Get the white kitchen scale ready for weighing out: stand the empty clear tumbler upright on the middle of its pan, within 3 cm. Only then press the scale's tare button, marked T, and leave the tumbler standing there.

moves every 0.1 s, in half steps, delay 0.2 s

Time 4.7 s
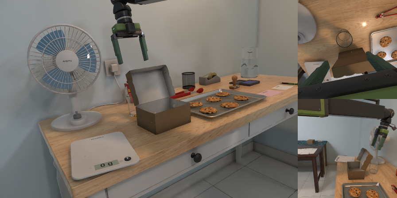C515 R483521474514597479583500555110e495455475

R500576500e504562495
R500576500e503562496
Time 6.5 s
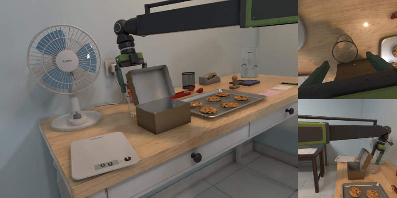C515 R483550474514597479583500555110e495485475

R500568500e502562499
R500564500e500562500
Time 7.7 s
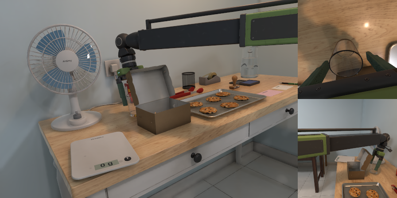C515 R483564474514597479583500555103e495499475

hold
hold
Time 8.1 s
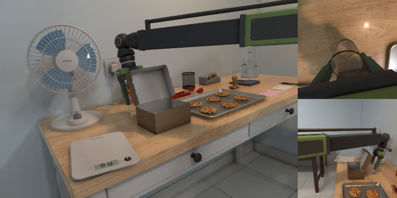C515 R483564474514597479583500555079e494499475

R500498500
R500492500e499492503
R500480500e499482503
R500466500e499468503
R500454500e498454501
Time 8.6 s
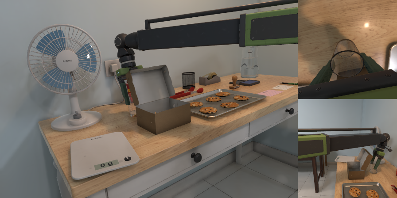C515 R482564474514597479583500555079e494499475

R500440500e496446505
R500428500e495442507
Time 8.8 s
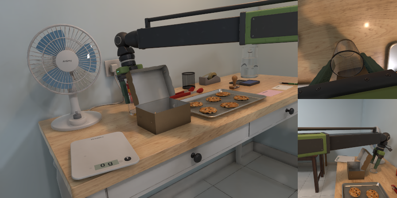C515 R482562474514597478583500555079e494497475

R500424500e494438510
R501422502e495438507
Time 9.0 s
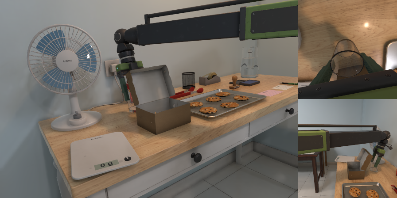C515 R482558474514597478583500555079e494493475

R500422500e497438506
R500424500e497438504
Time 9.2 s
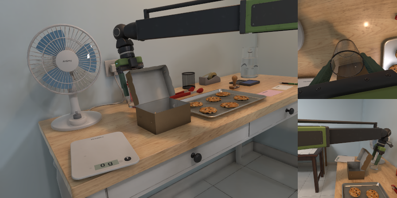C515 R482553474515596478583500555079e494488476

R500424500e498438501
R500426500e498438501
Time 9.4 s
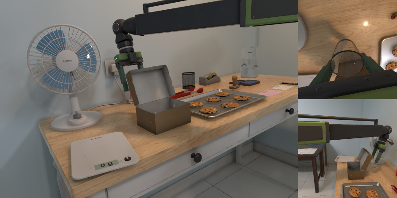C515 R482548474515596477583500555079e494483476

R500422500e497438504
R500422500e497438504
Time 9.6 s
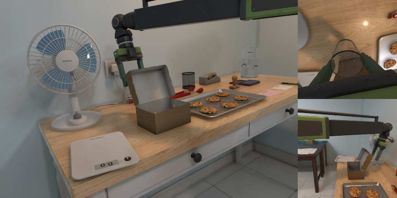C515 R482543474515596477583500555079e494478476

R500422500e497438504
R500424500e499438503
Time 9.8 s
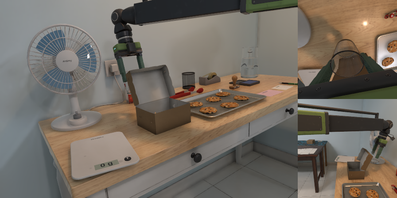C515 R482538474515596477583500555079e494473476

R500422500e499438503
R500424500e498438501
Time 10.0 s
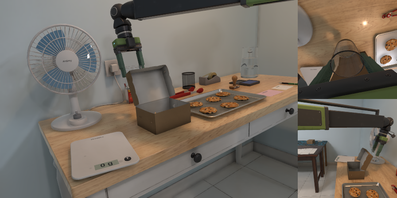C515 R482533474515596477583500555079e494468476

R500424500e498438501
R500426500e500438500
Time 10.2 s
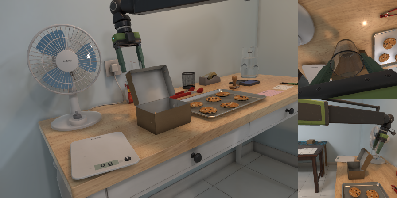C515 R482528474515596477583500555079e494463476

R500424500e498438501
R500424500e498438501
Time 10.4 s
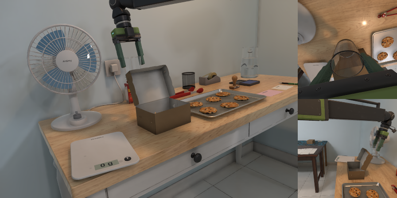C515 R482523474515596477583500555079e494458476

R500426500e499438503
R500430500e502438499
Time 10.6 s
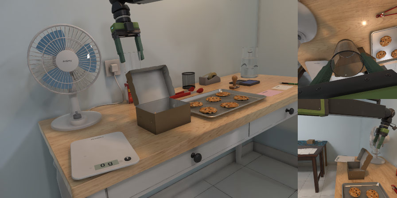C515 R482518474515596477583500555079e494453476

R500438500e504438495
R500450500e504452495
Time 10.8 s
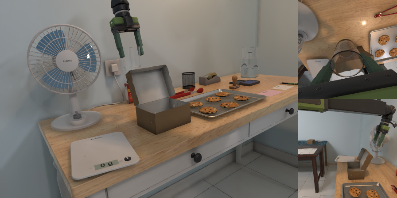C515 R482513474515596477583500555079e494448476

R500468500
hold
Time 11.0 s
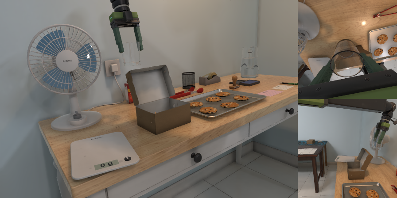C515 R482508474515596478583500555079e494443476

hold
hold
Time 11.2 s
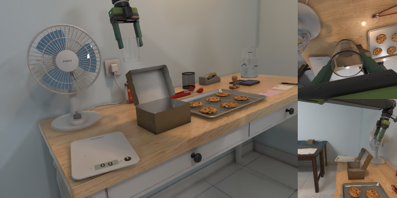C515 R482504474514597478583500555079e494440475

hold
R493498474
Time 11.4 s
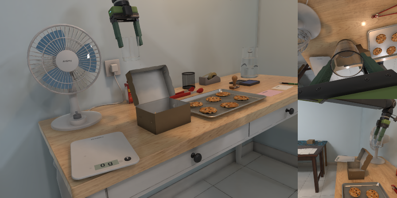C515 R482504474514597479583500555079e494439475

R486498444
R475498409
R470500387
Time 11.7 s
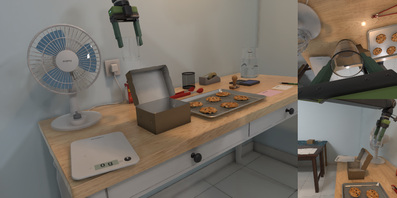C515 R482504473514597478583500555079e494439475

R464500372
R464500367
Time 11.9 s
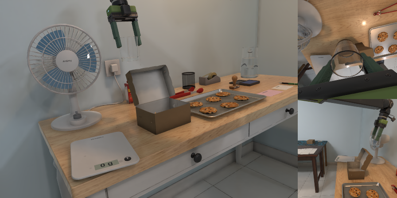C515 R481504467514597479583500555079e493439470

R462498364
R464498363
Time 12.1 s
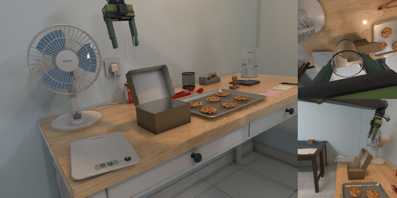C515 R478504458514597479583500556079e491439461

R464498363
R464500363
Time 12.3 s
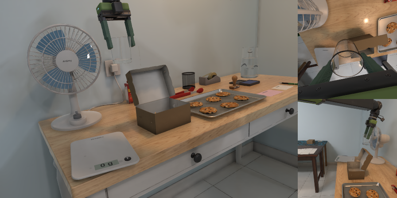C515 R475504448514597479583500555079e488439452

R462500364
R462500364
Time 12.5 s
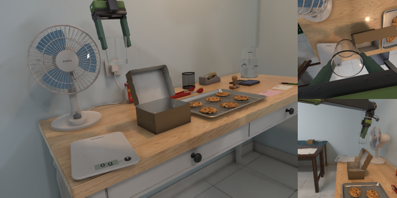C515 R472504437514597479583500555079e486439442

R462498364
R463498366
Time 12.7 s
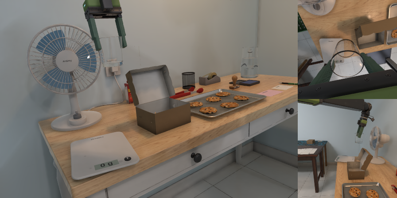C515 R469504426514597479583500555079e484439433

R466498371
R468500383
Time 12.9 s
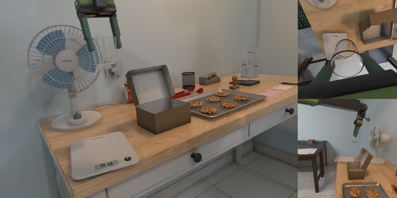C515 R466504416515597479583500555079e481439424

R474500403
R481500424
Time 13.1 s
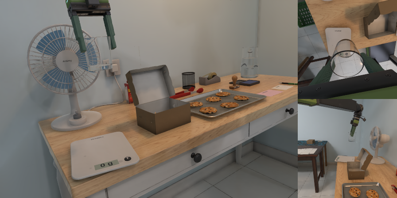C515 R464504406514597479583500555079e478439415

R488498452
R494498476
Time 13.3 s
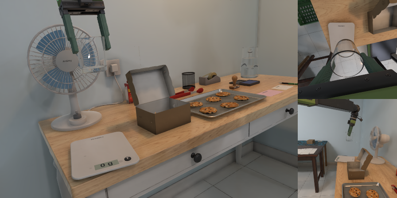C515 R461504397514597479583500555079e476439407

hold
hold
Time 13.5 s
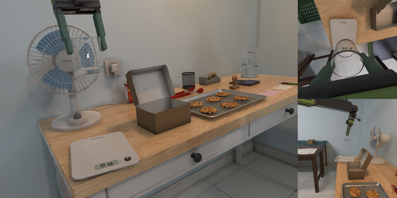C515 R460504392514597479583500555079e475439403

hold
R500500500
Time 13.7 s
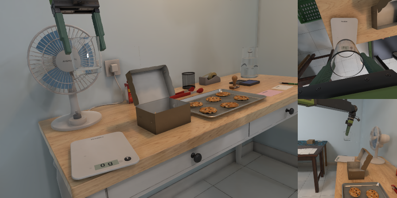C515 R460504391514597479583500555079e475439402

R500506500e498508501
R500514500e498518501
R500528500e498530501
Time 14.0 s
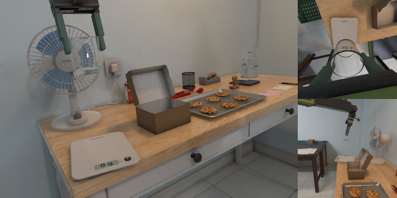C515 R460504391514597479583500555079e475439402

R500540500e500542500
R500554500e502550499
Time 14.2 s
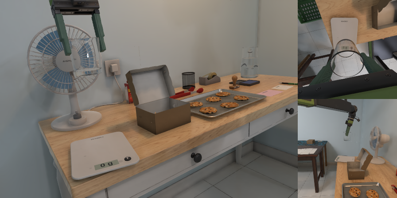C515 R460505391514597478583500555079e475440402

R500566500e503558496
R500572500e504562495
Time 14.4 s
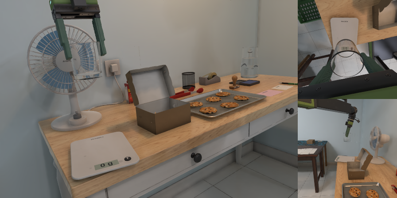C515 R460508391514597478583500555079e475442402

R500574500e503562496
R501574502e504562498
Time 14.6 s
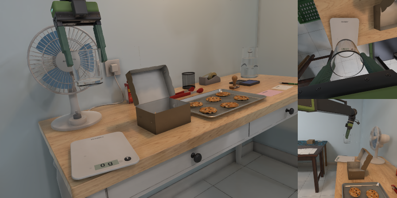C515 R460513391514597479583500555079e475447402

R501572502e502562499
R500572500e500562500
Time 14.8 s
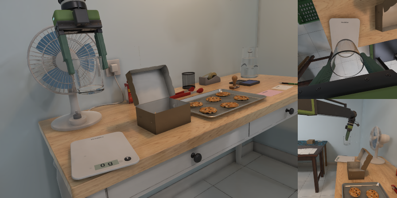C515 R460518391514597479583500555079e475452402

R500572500e500562500
R500574500e502562499
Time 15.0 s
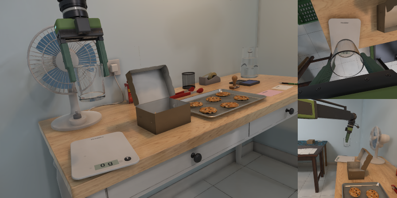C515 R460523391514597480583500555079e475457402

R500574500e502562499
R500572500e500562500
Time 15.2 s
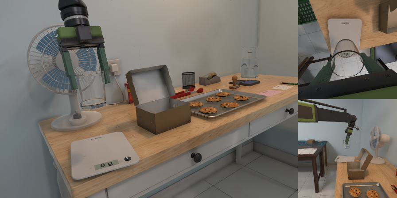C515 R460528391514597479583500555079e475462402

R500572500e500562500
R500572500e500562500
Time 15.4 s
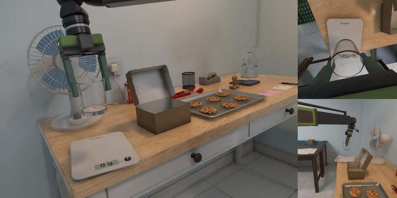C515 R460533391514597480583500555079e475467401

R500572500e500562500
R501572502e500562500
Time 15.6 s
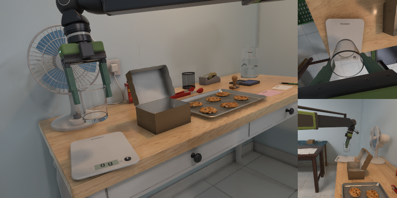C515 R460538391514597479583500555079e475471401

R501572502e500562500
R501572502e500562500
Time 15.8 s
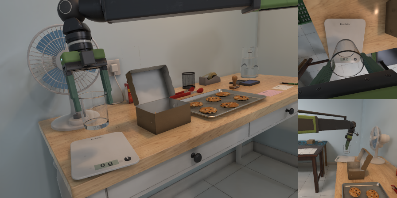C515 R460543391514597479583500555079e475476401

R500572500e500562500
R500566500e498562501
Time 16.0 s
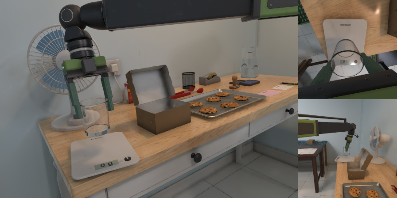C515 R460548391514597479583500555079e475481402

R500558500e496560505
R500544500e496548505
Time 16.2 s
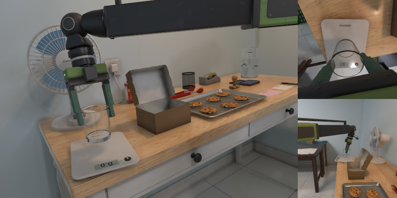C515 R460553391514597479583500555079e475486402

R500526500e497530504
Re498514501
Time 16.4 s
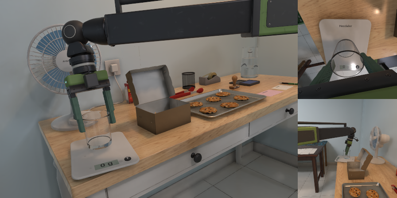C515 R460557391514597479583500555079e475491402

hold
hold
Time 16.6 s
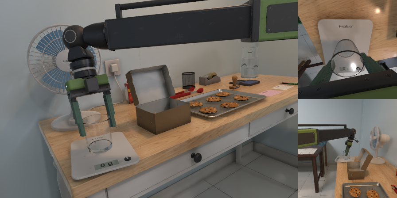C515 R460559391514597478583500555079e475494402

R498500501
hold
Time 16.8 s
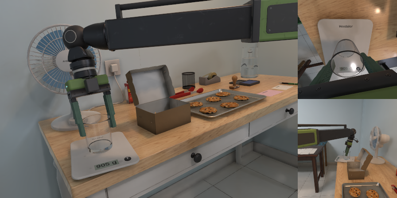C515 R460559391514597478583500555079e475495402

hold
hold
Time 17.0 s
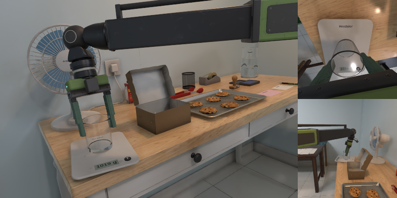C515 R460559391514597478583500555079e475495402

hold
R500498500
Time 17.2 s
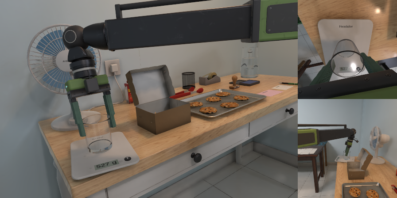C515 R460559391514597478583500555079e475495402

hold
hold
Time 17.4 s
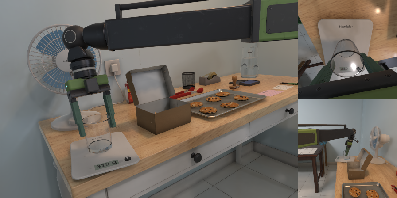C515 R460559391514597478583500555079e475495402

hold
R500500500500500500531
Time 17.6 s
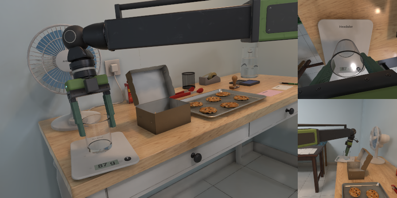C515 R460559391514597479583500555079e475495402

hold
hold
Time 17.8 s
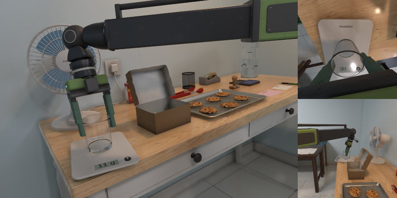C515 R460559391514597479583500555079e475494402

R500502500
hold
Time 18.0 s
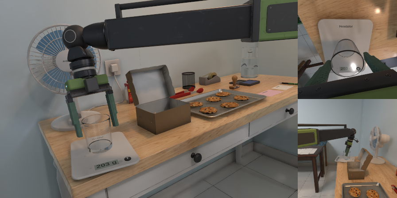C515 R460559391514597479583500555103e475494402

hold
R505502493501500502500
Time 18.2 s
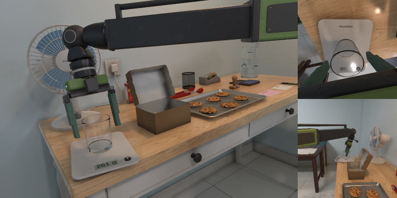C515 R460559391514597479583500555110e475494402

R520504474505500504500
R536506452510500506490
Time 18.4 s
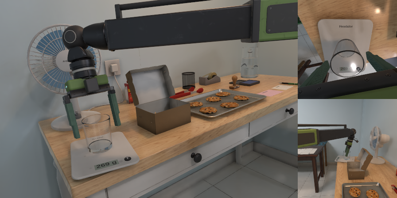C515 R460559391514597479583500555110e475495402

R552508436514500509500
R564510432520500512460
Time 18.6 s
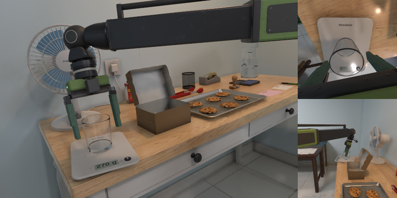C515 R461560389513597480583500555110e476495401

R575510436524500515460
R579508445524500516460
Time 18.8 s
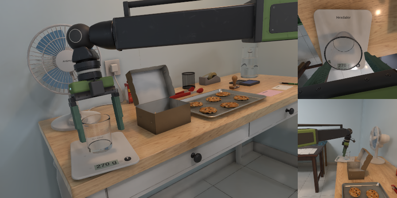C515 R465560384511598483583500555093e481495395

R575504458522500516460
R561502470518500513460
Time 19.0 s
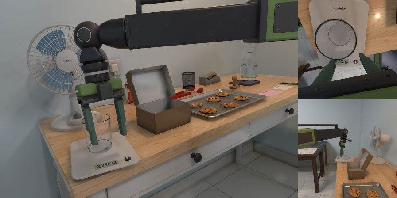C515 R471561379507599490583500555064e489495387

R539500484513500507460
R520500492506500503472
